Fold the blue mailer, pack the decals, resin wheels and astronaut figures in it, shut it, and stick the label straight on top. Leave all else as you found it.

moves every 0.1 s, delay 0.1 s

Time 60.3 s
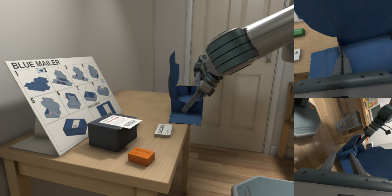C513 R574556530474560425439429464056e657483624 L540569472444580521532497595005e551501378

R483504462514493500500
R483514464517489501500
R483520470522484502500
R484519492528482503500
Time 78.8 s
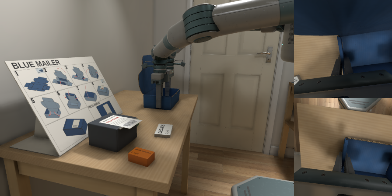C513 R529570541500600501467501406009e593462580 L513570490500600499534501594009e541478413

R502501498
hold
R502501498502498499527 L500502501501499500533
hold
hold
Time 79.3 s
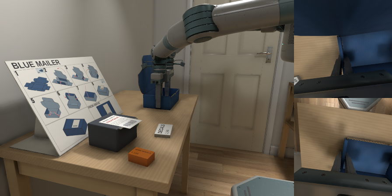C513 R529570541500600502467502406030e593462579 L513570491500600499534501594021e541479414

hold
R502493500 L501493499500500500500
R503471500500501500500 L501473501500501500500
R505447502499503500500 L501451501
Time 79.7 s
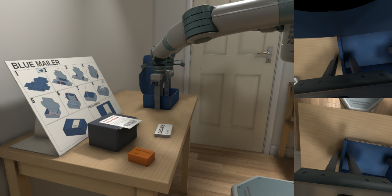C513 R529570541501600503468503405036e593461579 L512570491500600500533500594042e541479414

R509430507498503501500 L502435497500502500500
R515430515495504501500e524461529 L504433488
R522442529490507502500e538473545 L509449468500500501500
R526458538484511501500e548487554 L511467448500499502500
